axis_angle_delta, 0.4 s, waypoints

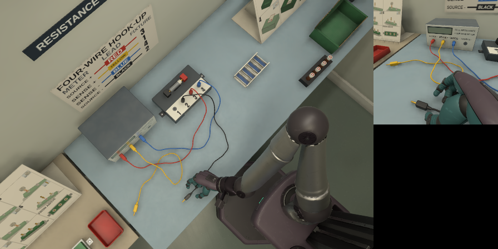R 368 243 37, 1 60 -80, 100 -2 0, 21, tips 15 21 124, 15 72 125, 6 43 74, -10 40 66, -21 39 59. Base. Camera 406 242 1160, 15 -16 -98, -72 -69 0

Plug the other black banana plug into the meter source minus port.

position: 0.0 2.0 -1.8; rotation: -0.01 0.07 -1.00 1.7; gripper: 0.3; thumb: 0.1 1.5 -0.3; index: 0.2 -1.6 -0.3; middle: 0.0 0.0 -0.2; ring: 0.0 0.0 -0.2; little: 0.0 0.0 -0.1
base: 0.0 0.1 0.0
